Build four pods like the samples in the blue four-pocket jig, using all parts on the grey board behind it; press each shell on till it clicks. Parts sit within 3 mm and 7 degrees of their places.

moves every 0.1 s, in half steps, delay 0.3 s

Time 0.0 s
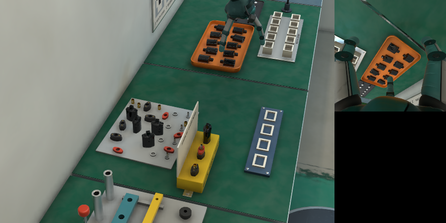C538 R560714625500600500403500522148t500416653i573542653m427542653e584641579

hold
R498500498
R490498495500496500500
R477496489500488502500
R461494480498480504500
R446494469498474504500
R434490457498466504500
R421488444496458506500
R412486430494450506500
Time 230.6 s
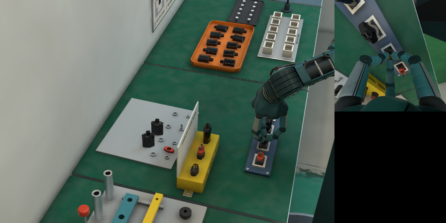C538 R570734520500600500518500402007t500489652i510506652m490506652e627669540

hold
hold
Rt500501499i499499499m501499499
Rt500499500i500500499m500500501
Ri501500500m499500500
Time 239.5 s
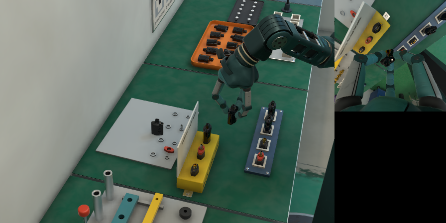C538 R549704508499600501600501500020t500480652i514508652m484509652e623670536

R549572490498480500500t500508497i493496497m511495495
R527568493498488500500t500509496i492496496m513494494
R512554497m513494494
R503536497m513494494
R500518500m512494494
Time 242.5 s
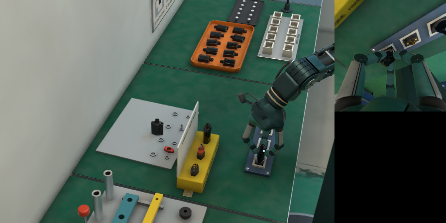C538 R565732505499600499598502520020t500480652i514508652m484509652e636666547

Rm513495494
Rt500512495i491495495m516494492
R500504500t500518491i482490490m524489486
R500508500t500522488i478488486m528487482
R500510500m528487482
R500514500m528487482
R500516500m528487482
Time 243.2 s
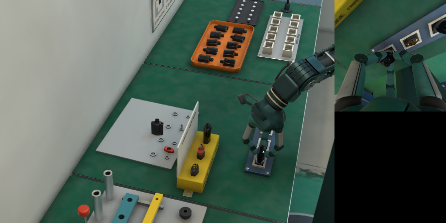C538 R565732505498600499598502520018t500481652i513508651m485509652e636666547

R502518500i480489488m527487483
Rm527487483
R502516500t500520490i478487485
hold
hold
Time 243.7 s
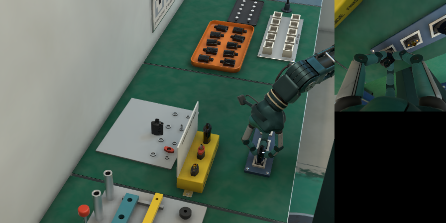C538 R565733505498600499598503520017t500482651i513507651m485509651e636666547

R500510500t500510496i488493494m514492493
R500504500t500501500i500500501m501500500
R500504500t500499500i501500500m499500500
Rt500499500i501501500m499501500
Rt500498499i501501499
Rt500498500i502501500m498501500
Rt500495500i507504501m495503500
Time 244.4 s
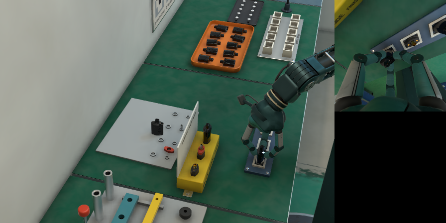C538 R565733505498600499598502520021t500479652i514508651m483510652e636666547

Rt500494500m495503500
Rt500497500
hold
R500498500
R500486500i501501500
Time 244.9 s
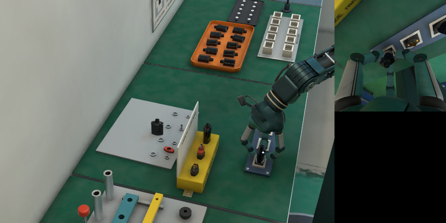C538 R565733505499600499598502520034t500473652i521512652m478513652e636666547

R502474500
R502470500
R500474500
R500484500
hold
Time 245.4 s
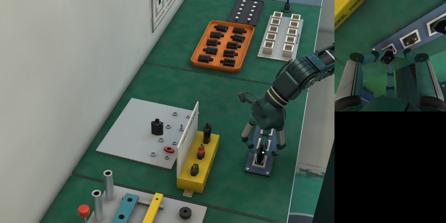C538 R565730505498600499598502520035t500474652i522513652m477513652e637665548

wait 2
Rt500497501i503502501m498501501
Rt500483505i515508505m486508505
Rt500463505i533519505m468519505
Rt500453501i541524501m459524501
Rt500460496i537521496m462522496
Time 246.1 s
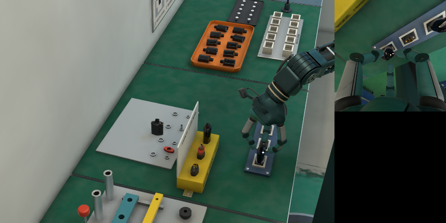C538 R566727505499600499598502520038t500472653i524514653m476514653e637665548

hold
Rt500488496m489506496
hold
Rt500497499
hold
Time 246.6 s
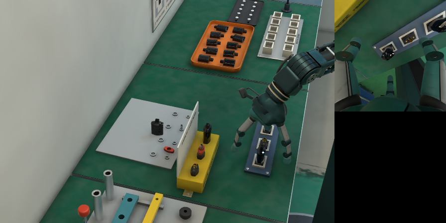C538 R565727505499600499598502520148t500417653i571541653m428542653e637665548

Rt500501501
R500496500t500511501i496498500m505497500
R498490500t500514501i491495500m510494500
R498484500i491495500m510494500
R496478501t500507499i492495499m509495499
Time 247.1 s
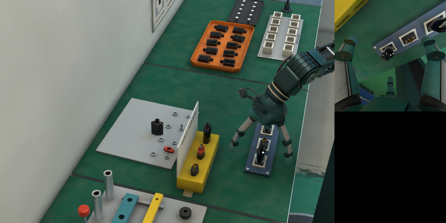C538 R565727505499600499598502520148t500415652i572542653m427542653e637665548

R492474502500502500500t500505499i492495499m509495499
R486470501t500505500i491495500m510494500
R478464503502502500500t500505500i490494500m511494500
R472462505502504500500t500507500i490494500m511493500
R467462506500504500500t500508500i490494500m511494500
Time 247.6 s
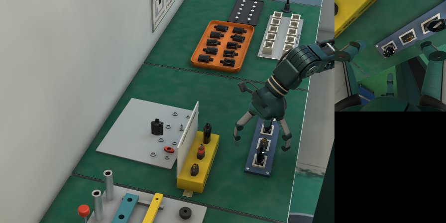C538 R564721505498600499598502519118t500431652i558534653m443533652e637666547

R460462506500504500500t500508500i490494500m511494500
R456464507500506498500t500508500i490494499m511494496
R452466508500506500500t500508500i490494495m510494491
R452470508502506500500t500509500i490494490m510494487
R451472508502506500500t500510500i489494486m510494488
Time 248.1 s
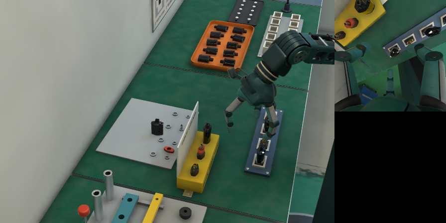C538 R556711507499600499599502516088t500442653i544525653m459524652e632668541

R449474509500506500500t500512494i490494488m510494492
R449478509500506500500t500512489i490495493m509495496
R449480509500506500500t500511486i491495498
R447482509500506500500t500511489i495497499m504498500
R445484510502508500500t500510494i496498500
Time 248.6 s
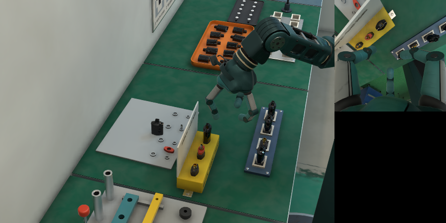C538 R542704509499600499599501510051t500458650i527516638m475514637e620670533

R444486508502508500500t500508498
R444488508500506500500t500506499
R445492510500506500500t500502501
R445496510500508500500t500503500
R445500510500508502500
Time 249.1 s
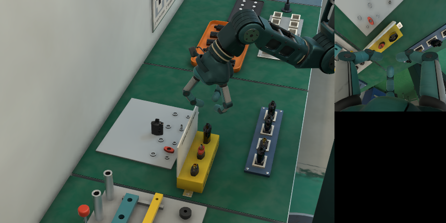C538 R526699511500600500600500503031t500475637i520511637m480511637e602669528

R445506510500506502500
R447512509500506500500
R449518509500506500500
R452526508500506500500
R458534506500506502500
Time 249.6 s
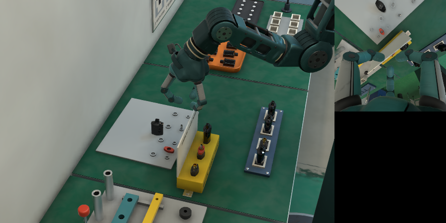C538 R512700514500600500600500497029t500477637i519511637m480511637e589666526

R467542506500504502500
R478546503
R488546501500502502500
R496544501
R500540502
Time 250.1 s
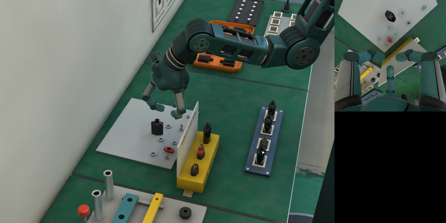C538 R502709516501600500600499493029t500477637i519511637m480511637e583664526

R500534502
R500532500
R500530500
R500528500
R500524500
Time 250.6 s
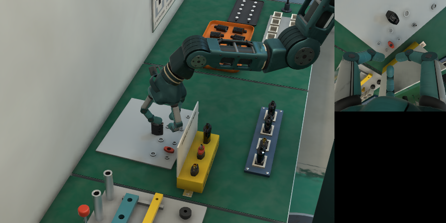C538 R501720516500600500600500492029t500477637i519511637m480511637e583664526

R500522500
R500518500
R500514500
R500512500
R500510500
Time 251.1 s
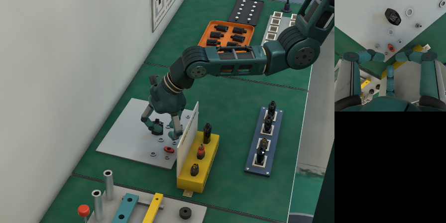C538 R501726516500600500600500492029t500477637i519511637m480511637e583664526

R500508500
hold
hold
hold
hold
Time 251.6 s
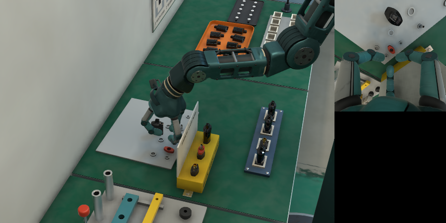C538 R501729516500600500600500492029t500477637i519511637m480511637e583664526

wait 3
R500506500
R500514500
R500522500
R502528500
R502534500
R500538500
R500538500
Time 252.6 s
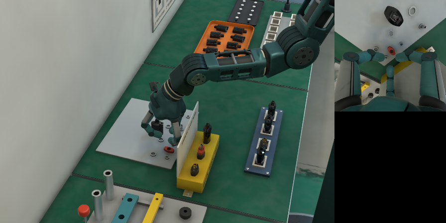C538 R501732516500600500600500492029t500477637i519511637m480511637e583664526

R500532500
R500522500
R500514500
hold
hold
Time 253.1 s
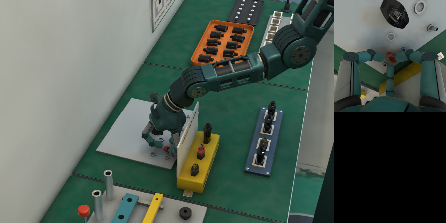C538 R501741516500600500600500492029t500477637i519511637m480511637e580663525

hold
Rt500504500i496497500m504497500
hold
Rt500504500i495497500m504497500
Rt500504500i495497500m505497500
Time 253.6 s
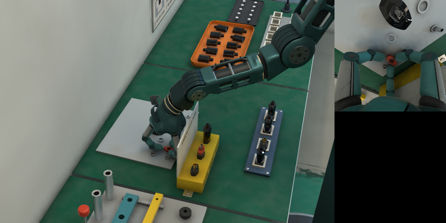C538 R501743516500600500600500492029t500477637i519511637m480511637e580663525

Rt500504500i495497500
Rt500499499i499499499m501500499
Rt500501498i496498497m504498497
Ri495497496m504498496
Ri496498497
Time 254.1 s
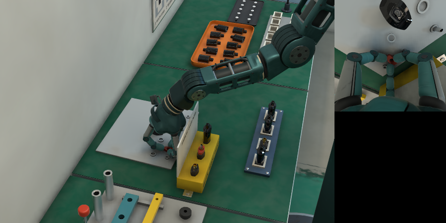C538 R501743516500600500600500492018t500483637i515508638m485509638e580663525

hold
hold
hold
R500490500
R500476500
R500462500
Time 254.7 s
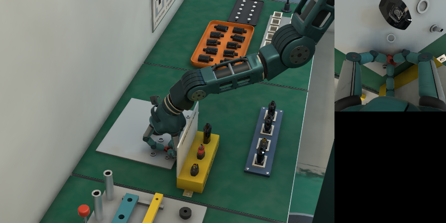C538 R501743516500600500600500492018t500482636i515508637m484509637e580663525

R500452500
R500444500
R500438500500500498500
R500434500
R500434500m504498498
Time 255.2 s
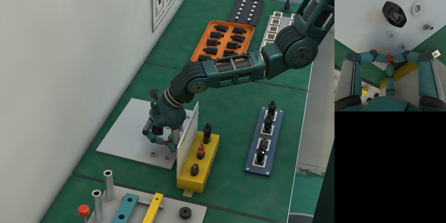C538 R501735516499600500600501492018t500482636i515508637m484509637e582664525

R502428500
R506420500500504500500
R523424502500514500500
R542436504500526498500t500502499
R555456505500534498500
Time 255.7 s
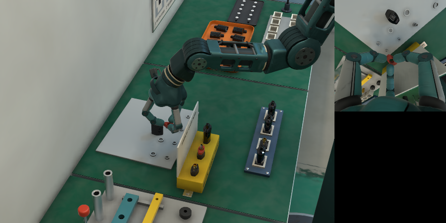C538 R501716516500600500600500492018t500482636i515508637m485509637e584665526

R559478504501536498500
R561496505501536498500
R561504505500538500500
R561508505500538500500
R561512503500536498500
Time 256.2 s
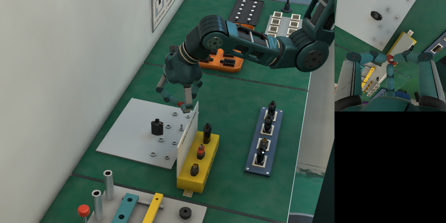C538 R512703517500600500595500469018t500482636i515508637m485509637e590667526

R559516504500536498500
R559520506501536498500
R559522506501536498500
R561526503500536498500
R561528503500536500500
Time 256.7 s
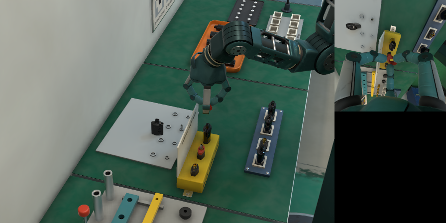C538 R528706518499600499579500439018t500482636i515508637m485509637e602669527

R561528505500536500500
R559530506500536498500
R559534504500536498500
R559536504500536498500
R561540505500536498500
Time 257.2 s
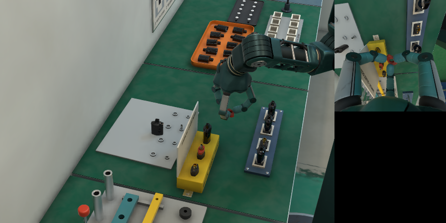C538 R544712519499600500555500416018t500482636i515508637m485509637e613670531

R561542505500536498500
R559546504500536500500
R550548504500532500500
R540546504500524498500
R525540502500516498500
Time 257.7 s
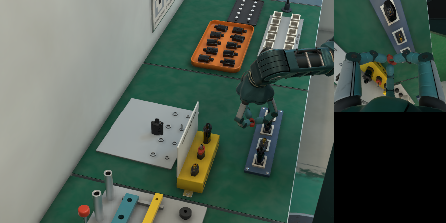C538 R560722520500600499524499403018t500482636i515508637m484509637e622670536

R510532500
R502518500
hold
hold
hold
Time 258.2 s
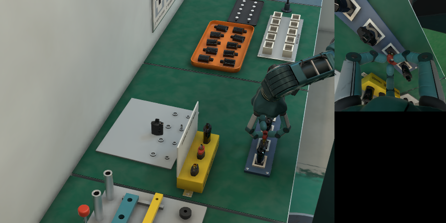C538 R570734521500600500505500400018t500482636i515508637m484509637e626669539

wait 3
R500500500500502500500
R500502500502502500500
R500506500
R500510500
R502512500
R502512500
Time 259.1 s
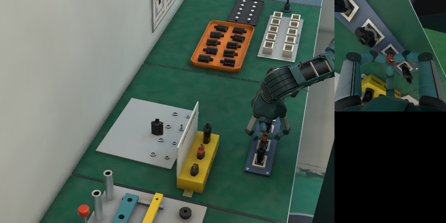C538 R569735521500600500504500400018t500482636i515508637m484509637e625669538

R500510500
R500508500
hold
hold
hold
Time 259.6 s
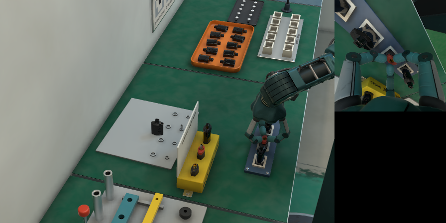C538 R570738521500600500504500400018t500482636i515508637m484509637e625669538

Rt500501499i498499499m502499499
Rt500499500i499500500m501500500
Ri501501500m499501500
Rt500498500i502501500m498501500
Rt500497500i503502500m497502500
Rt500496501i505503500m496502500
Rt500497500
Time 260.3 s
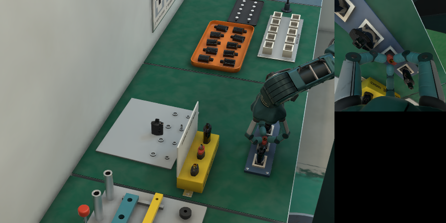C538 R570738521500600500504500400019t500482636i515508637m484509637e625669538

Rt500498500
hold
Ri500500499
hold
hold
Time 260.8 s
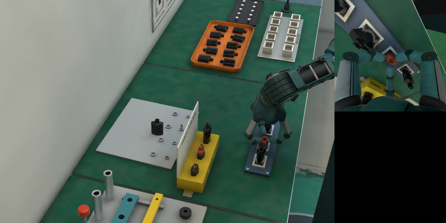C538 R570738521500600500504500400029t500477636i520512637m480511637e625669538

R500488500
R500476500
R500468500
R500464500
R500468500
R500476500
R498488500
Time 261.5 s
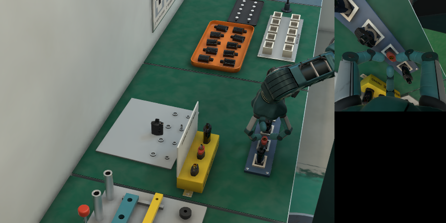C538 R570733521500600500504500400029t500477636i520511636m480512637e626669539

hold
R500500500
hold
Rt500499501i501500501
Rt500493507i507504507m494504506
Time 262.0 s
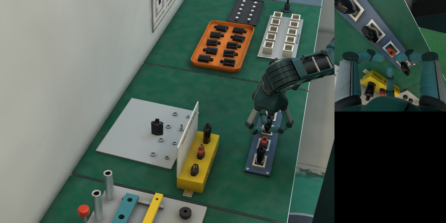C538 R570728521500600500504500400029t500477636i520511636m480512637e626669539

Rt500476515i523513516m478513515
Rt500454517i538522517m462522517
Rt500451509i544525509m455526509
Rt500464501i530517501m470518501
Rt500481497i518510497m482511497
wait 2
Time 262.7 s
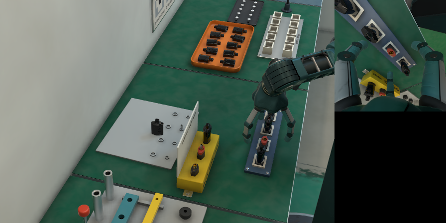C538 R570728521500600500504500400126t500428655i561535655m438536655e626669539

hold
hold
R500498500
R500490500e500490500
R500478500e500478500
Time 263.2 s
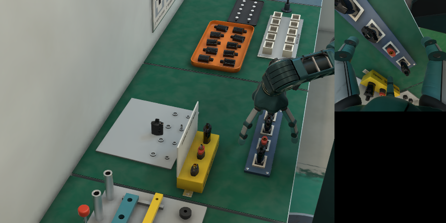C538 R570728521500600500504500400148t500415652i572542652m427542652e626669539

R500472500e500470500
R500478500e500476500
hold
hold
hold
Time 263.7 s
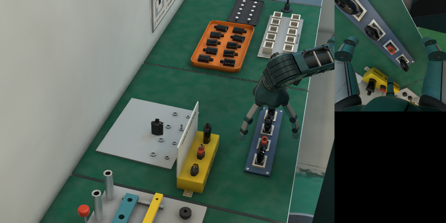C538 R570724521500600500504500400148t500415652i572542652m427542652e626665539

hold
R494500501t500503500i498499500m502499500
R486500503t500509500i493496500m507496500
R479496505t500513500i489494500m511494500
R473488509500498500500t500511500i490494500m510494500
R466480513t500508500i490494500m510494500
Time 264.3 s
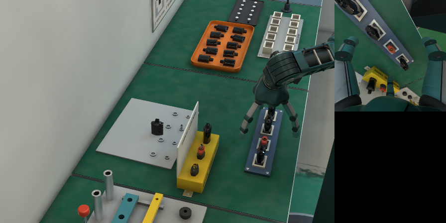C538 R569723521500600500504500400148t500417652i571541652m428541653e625664538

R460472514500498500500t500505500i490494500m510494500
R456468513500496500500t500504500i490494500m510494500
R450464515t500505500i490494500m510494500
R447464517500496502500t500507500i490494500m510494500
R447462517t500509500i490494500m510494500
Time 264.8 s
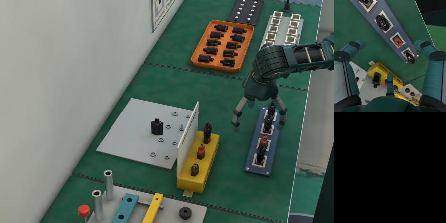C538 R561719524501600500505500400116t500432652i557533653m443533653e621665535

R446462516500496500500t500509500i490494500m510494500
R446464516500496500500t500509500i490494500m510494500
R447466517502496500500t500509500i490494500m510494500
R445466518502496500500t500509500i490494500m511494500
R443468518500496500500t500512500i489494500m511494500
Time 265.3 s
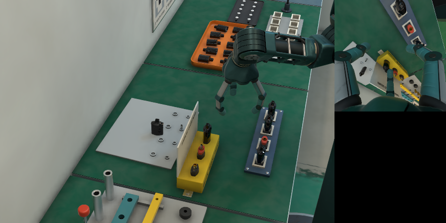C538 R547709528500600499509499400086t500442652i542524652m458524653e611665530

R443472518500496502500t500512500i489494500m511494500
R440476517500496502500t500512500i489494500m511494500
R438480517500496500500t500512500i489494500m511494500
R439488519500496500500t500512500i495497500m505497500
R439498519500496502500t500512500i495497500m504497500
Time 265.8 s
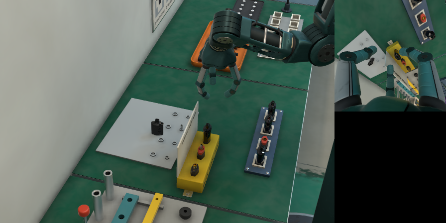C538 R531700533500600500513500401049t500460652i525515653m475515653e593662527

R445518518500496502500t500512500i498499500
R452536514500496502500t500505498i490494496m510494496
R468550510t500501500i499500500m501499500
R481556507500498502500t500502500i497499499m503498499
R490556502t500511497i491495495m509495495
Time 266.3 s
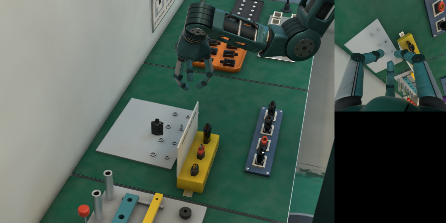C538 R516700538501600500516500401025t500477653i517510653m483510653e582659528

R496550501t500501501i503501501m497502501
R500540500t500499501
R502532500t500496502m493504503
R502524500m497502501
R500516500
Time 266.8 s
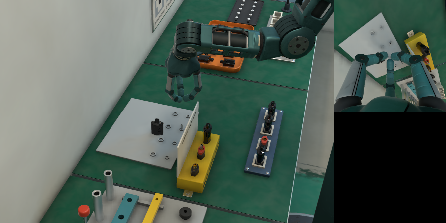C538 R511714539500600500518500402007t500485651i509505649m491505649e580658528

hold
hold
hold
R500504500
R500516500e500516500
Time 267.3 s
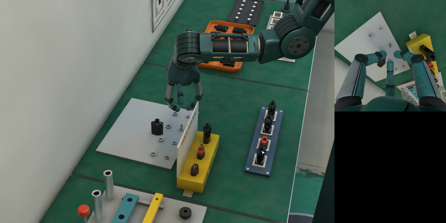C538 R511719539500600500518500402020t500481653i516509653m484509652e580658528

R500526500e500528500
R502528500e500530500
R500516500e500518500
hold
hold
hold
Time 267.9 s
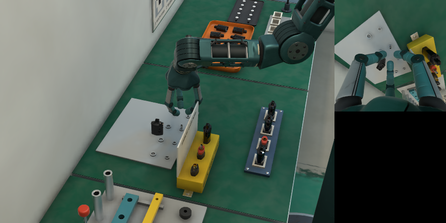C538 R511725539500600500518500402020t500481653i516509653m484509652e580663528

hold
Rt500504500i497498500m503498500
Rt500503499i497498499m503498499
Rt500501500i499499500m501500500
Rt500501499i498499499m501499499
R500502500t500502499i497498499m502499499
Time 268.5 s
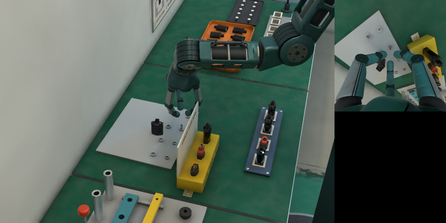C538 R511725539500600500518500402018t500483653i515509653m485509652e580663528

R500508500t500499500i501500500m499500500
R500514500t500501500i498499499m502499499
R500522500
R500530500
R500536500
R500538500
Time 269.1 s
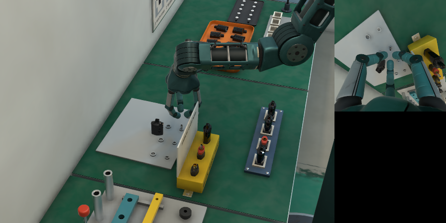C538 R511728539500600500518500402012t500485652i512507651m488507651e580663528

R502534500
R502528500
R500520500500500500500
R498512500
hold
